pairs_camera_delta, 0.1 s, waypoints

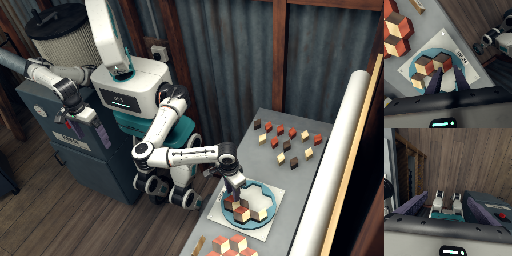R -381 46 1301, 16 68 71, -87 -24 43, 128. L 161 259 1307, 17 68 72, -51 -56 65, 36. Base. Camera 2073, -16 -68 -71

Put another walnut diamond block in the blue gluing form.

R: position x=+0 y=-1 z=+0 | L: position x=+53 y=-28 z=+8 rotation rx=+0.0 ry=-0.5 rz=-0.1 grip=+10 | base forward=+0 left=+0 turn_left=+0.0
